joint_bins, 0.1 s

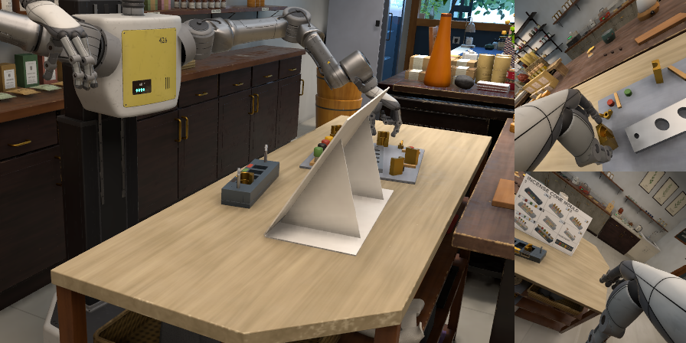R joints 94 130 -79 115 -72 66 -172, 397 -493 1139, 0 0 -100, 100 0 0, 104, tips 9 -10 133, 25 112 135, 6 113 135, -11 113 131. L joints 67 87 -86 109 50 -57 87, 649 510 895, 0 0 -100, -86 -52 0, 28, tips 14 -20 134, 17 -81 135, 7 -47 80, -11 -43 71. Torso joints 649. Base. Camera 1367 -1226 1337, -54 78 -31, 81 58 4

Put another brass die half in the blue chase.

128 128 128 128 128 128 128 255 128 128 128 128 128 128 128 128 128 128 128 128 128 128 128 128 128 128 128 55 128 126 128 128 131 128 128 128 128 128 128 128 128 128 128 128
